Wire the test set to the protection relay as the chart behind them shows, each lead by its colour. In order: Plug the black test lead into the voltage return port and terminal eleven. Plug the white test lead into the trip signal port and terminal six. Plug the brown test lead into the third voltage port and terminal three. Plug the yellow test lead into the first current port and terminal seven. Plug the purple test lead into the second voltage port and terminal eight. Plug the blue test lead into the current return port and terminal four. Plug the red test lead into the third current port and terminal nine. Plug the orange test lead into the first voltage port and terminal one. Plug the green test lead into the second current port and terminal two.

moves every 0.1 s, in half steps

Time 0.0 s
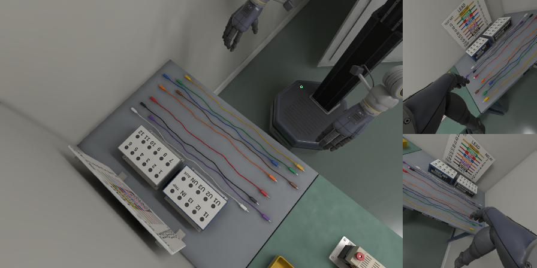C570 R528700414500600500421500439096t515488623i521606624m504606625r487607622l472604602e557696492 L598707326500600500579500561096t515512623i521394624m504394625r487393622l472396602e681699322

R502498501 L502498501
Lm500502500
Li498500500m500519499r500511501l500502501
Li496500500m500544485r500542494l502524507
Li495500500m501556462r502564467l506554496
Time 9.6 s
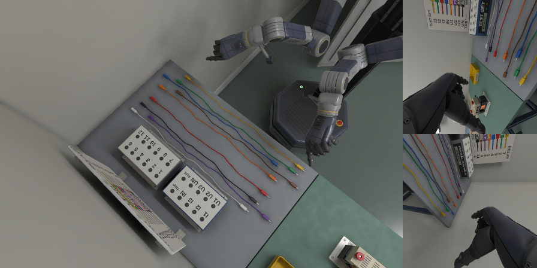C570 R506718416454568557422500437072t515488623i516605624m506544574r490540566l479539560e605728430 L592718310546568443578500563072t515512623i516394624m506457574r490460566l478461560e634719405

hold
hold
Le503506489
Le509516473
Le515522461
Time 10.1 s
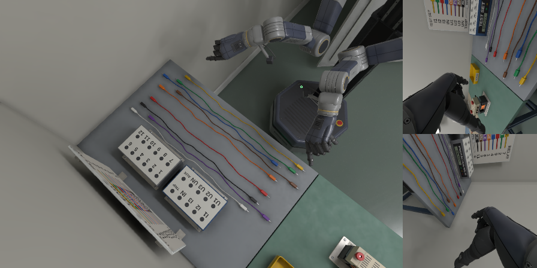C570 R506718416454568557422500437072t515488623i516605624m506544574r490540566l479539560e605727430 L592718310546568443578500563072t515512623i516394624m506457574r490460566l478461560e635721402

Le516522459
Le514520459
Le514518459
Le511512464
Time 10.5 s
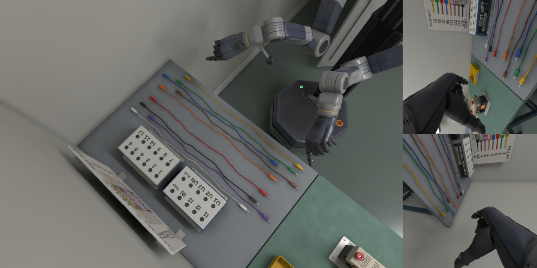C570 R507718416454568557422500437072t515488623i516605624m506544574r490540566l479539560e605728430 L592718310546568443578500563072t515512623i516394624m506457574r490460566l478461560e639726393

hold
hold
hold
B501499500
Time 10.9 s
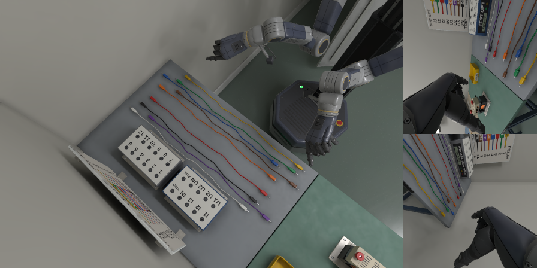C570 R507718416454568557422500437072t515488623i516605624m506544574r490540566l479539560e605728430 L592718310546568443578500563072t515512623i516394624m506457574r490460566l478461560e640726391

B506497502
B514493505
B523489508
B531485511
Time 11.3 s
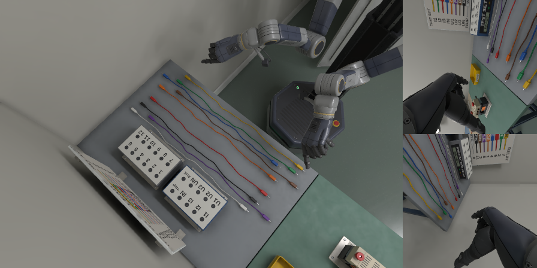C570 R500718411453568556423500436072t515488623i516605624m506544574r490540566l479539560e599727428 L587718307547568444577500564072t515512623i516394624m506457574r490460566l478461560e634726389

B538482513
B543479514
B547477516
B550476517
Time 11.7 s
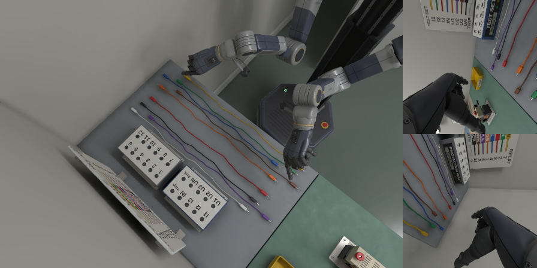C570 R479718398450568554426500432072t515488623i516605624m506544574r490540566l479539560e579727420 L572718298550568446573500568072t515512623i516394624m506457574r490460566l478461560e616726383

B552475518
B553475518
B552475518
B550476517
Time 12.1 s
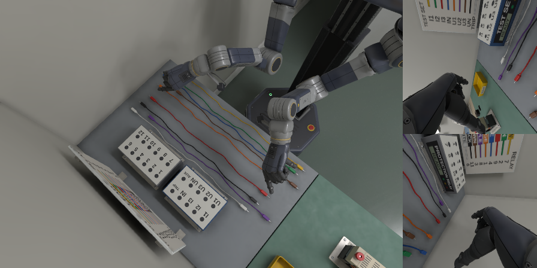C570 R457718382448568551430500428072t515488623i516605624m506544574r490540566l479539560e555727409 L554718287553568449570500572072t515512623i516394624m506457574r490460566l478461560e595726375

B546478516
B541481514
B535483512
B528486509
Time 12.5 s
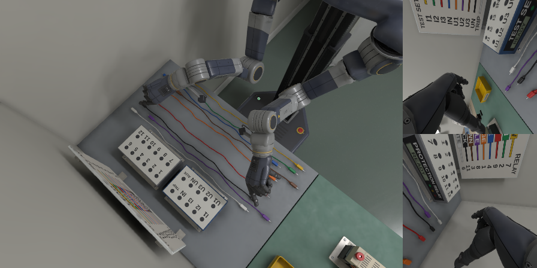C570 R440718369445568549433500425072t515488623i516605624m506544574r490540566l479539560e537728400 L542718278555568451567500575072t515512623i516394624m506457574r490460566l478461560e578727367

B521490507
B513494504
hold
hold
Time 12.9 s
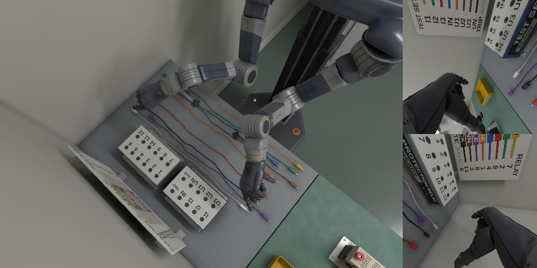C570 R436718365445568548434500425072t515488623i516605624m506544574r490540566l479539560e531728396 L539718276555568452566500575072t515512623i516394624m506457574r490460566l478461560e572727364

B500500500
R502504501 L502504501
R498522499e498516499 L498522499e497516497
R496538499e498534499 L497538497e498534499
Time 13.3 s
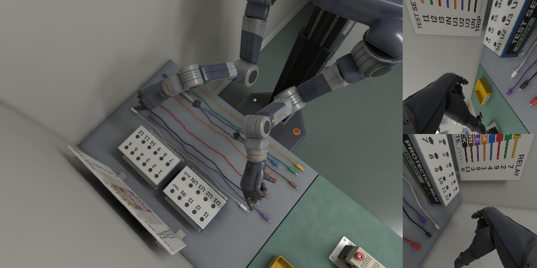C570 R437722365445568548434500425072t515488623i516605624m506544574r490540566l479539560e531729397 L539722276555568452566500575072t515512623i516394624m506457574r490460566l478461560e572728364

R500544500e498542499 L500544500e499542498
R504540501e500540500 L503540503e499542498
R505534503e499538496 L505534503e498538499
R502520501e497526495 L502520501e495526497
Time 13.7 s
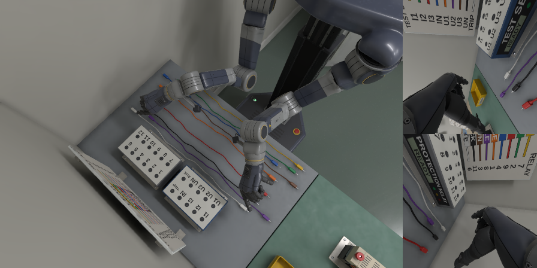C570 R437730365445568548434500425072t515488623i516605624m506544574r490540566l479539560e531739397 L539730276555568452566500575072t515512623i516394624m506457574r490460566l478461560e572738364

hold
hold
L502500501
hold
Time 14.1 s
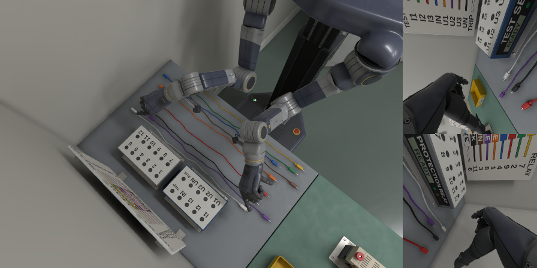C570 R436731365445568548434500425072t515488623i516605624m506544574r490540566l479539560e531740396 L539730276555568452566500575072t515512623i516394624m506457574r490460566l478461560e572739364

hold
R489510515t500507501i500493501 L501514502t500493502i500507502
R476524527t500512501i500489501 L499530504t500488501i500511501
R463540541t500513501i500488501 L497546505t500489501i500512501
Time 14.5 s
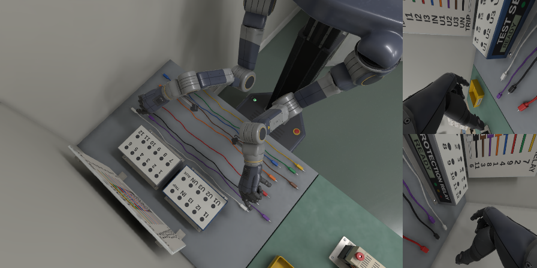C570 R433734369445568548434500425058t515497624i516596625m506544574r490540566l479539560e530741398 L538735276555568452566500575058t515504625i516404626m506457574r490460566l478461560e573740364

R453554549t500513500i500486500 L498560507500502500500t500489500i500512500
R453564549t500512500i500486500 L498570507t500490500i500512500
R460568544t500513500i500487500 L497572505500502500500t500488500i500512500
R471568532t500513500i500487500 L499566502t500489500i500512500
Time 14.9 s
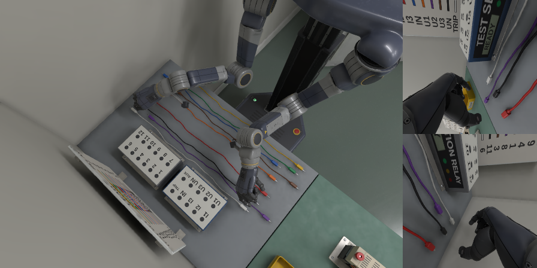C570 R423749379445568548434500425035t515512624i516580625m506544574r490540566l479539560e528746405 L537750277555568451567500574038t515491625i516418625m506457574r490460566l478461560e580745366

R481564522500498500500t500511500i500488500 L501558502501502502500t500490500i500512500
R491550513t500509500i500488500 L502544501t500490500i500512500
R498534507t500509500i500490500 L502530501t500491500i500512500
R501518502t500509500i499496500 L502514501t500491500i500505500
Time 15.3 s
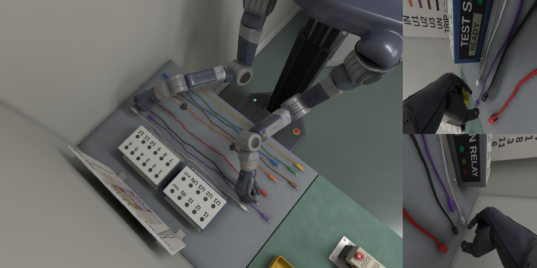C570 R420759381445568548435500424017t515523624i516566625m506543574r490540566l479539560e529748410 L537759277554568451567500574020t515479625i516433626m506457574r490460566l478461560e585748367

Rt500505500i499498500 Lt500490500i500505500
Rt501512497i502486496m500500499r500500499l500500499 Lt501488497i501514496m500500499r500500499l501500499
Rt500502500i500497500m500500501l501500500 Lt500498500i500503500m500500501r500499500l501500500
Rt501515496i502486496m500500499r500500499l500500499 Lt501491498i501508498m500499500l501500499
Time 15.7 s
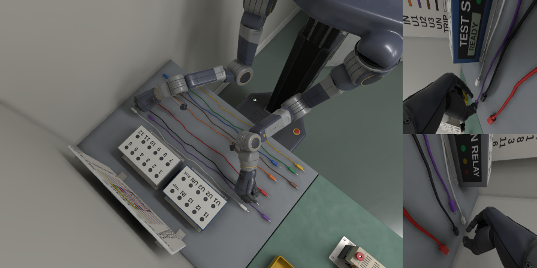C570 R420760381445568548435500424004t516532623i516559624m506543574r490540566l479539559e529748410 L537759277554568451567500574006t516470624i516441624m506457574r490460566l479461559e585748367

Rt503530487i505474487m500500497r500500497l500500497 Lt502476491i504520491m500500498r500499498l500499498
Rt499497501i499505501m500500501r500500501l500500501 Lt500497499i500501499m500500499r500501500l500499500
R504496499m500500501r500500501l500500501 Lt498508502i498489503m500500501r500501501l500500501
Rt499488503i498513504m500500502 Lt499510503
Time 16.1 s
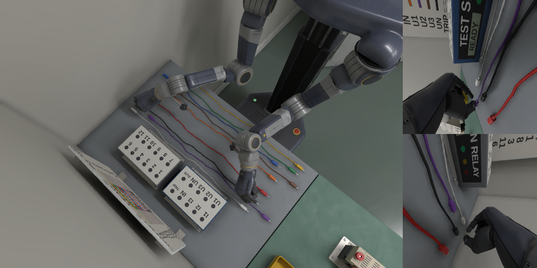C570 R421759381445568548435500424004t515533624i516560624m506543574r490540566l478539559e529748410 L537759277554568451567500574003t515466623i516441624m506456574r490460566l479461559e585748367

Lm500500501
Lt500502501
hold
R502506501 L502506501500502500500
R501518502 L503518503498504501500
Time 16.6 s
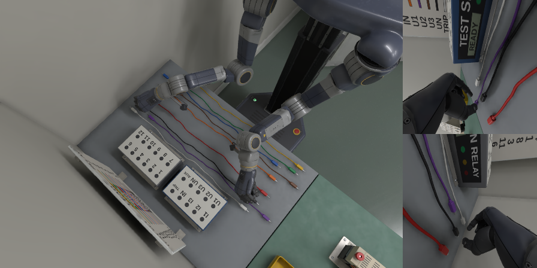C570 R421760381445568548435500424010t515529624i515564626m506544574r490540566l478539559e529749410 L537760277554568451568500574009t515470624i515437625m506456575r490460566l479461560e585748367

R501528502t500501500 L503526505498504501500
R501528502 L503528503
R501524502 L502526501
R501518502 L502518499
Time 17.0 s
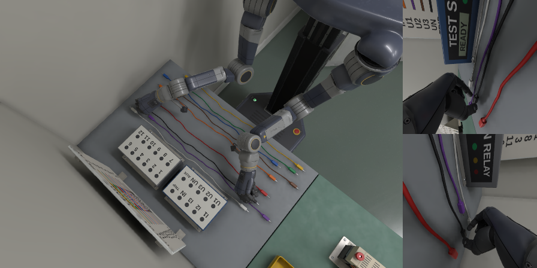C570 R420766381445568548435500424009t515530624i515564626m506544574r490540566l478539559e530750412 L537766278553568449569500572009t515470624i515437625m506456575r490460566l479461560e588750368

R502512501 L502512501
R502508499 L502508501
L502504501
hold
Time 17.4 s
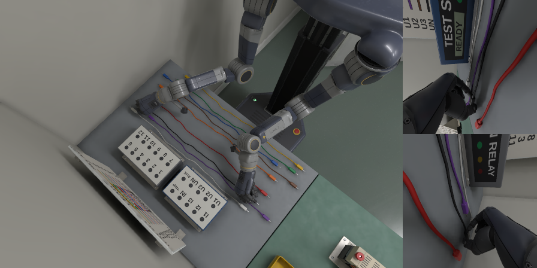C570 R420768381445568548435500424009t515530624i515564625m506544574r490540566l478539559e530750413 L537768278553568449569501572008t514470624i515436625m506456575r490460566l479461560e589750368

hold
Rt500503500i500496500 Lt501495500i500504500
Rt500504500i500495500
R502502501i501494500 Lt501494500i501505500
Rt500504500i501493499 Lt501495500i501506500
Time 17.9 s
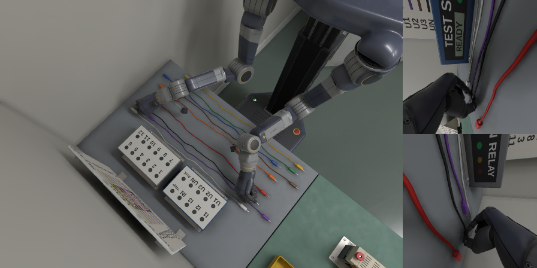C570 R420768381444568548435500424004t515533624i515561626m506543574r490540566l478539559e530750413 L537768278553568449569501572003t514466624i515438626m506456574r490460566l479461560e589750368

Ri501492499 Lt501495500i501507500
Rt500503500i501493499 Lt500495500i501507500
Rt501506498i502491497 L504504501t501488496i502514495m500500499r500499499l500500499
Rt502519493i504479491m500500497r500501498l501500498 Lt503476489i505526488m500500497r500500497l500500497
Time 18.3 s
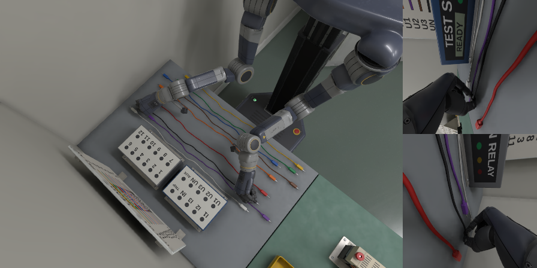C570 R420768381444568548435499424001t515535624i516558626m506543574r490540566l478539559e530750413 L537768278552568449569501572000t514463625i515440627m506456574r490460566l479461560e589750368

Rt504530485i506469483r500500497 Lt505466482i508535480l501500497
Rt504532484i506467481m500500497l501501497 Lm500500497r500500497
Ri506466481m500500497r500500497 Lt505467483i508536480m500500497r500500497l501499498
Rt505531485m500500497r500500497l501500498 Lm500500497r500500497l501500498
